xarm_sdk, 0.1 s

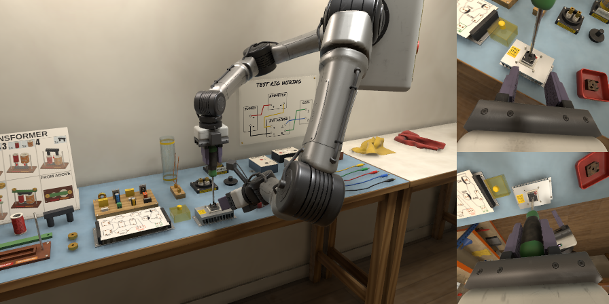R 434 144 1028, 0 0 -100, -68 -73 0, 29. L 367 160 902, 80 -29 -53, -34 -94 0, 47. Base. Camera -58 1043 1398, 41 -85 -32, -90 -43 -2
right.set_servo_cartesian([433.6, 143.5, 1028.0, 180.0, -0.3, -42.8])
right.set_gripper_position(261)
left.set_servo_cartesian([367.2, 159.9, 901.7, -179.7, -58.2, -20.2])
left.set_gripper_position(421)
base.move(0.0, 0.0, 0.0)

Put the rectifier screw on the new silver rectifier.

right.set_servo_cartesian([432.7, 142.5, 1026.0, 180.2, 0.1, -69.8])
right.set_gripper_position(0)
left.set_servo_cartesian([367.2, 159.4, 901.5, -179.7, -58.2, -20.2])
base.move(-0.1, -0.1, 0.0)
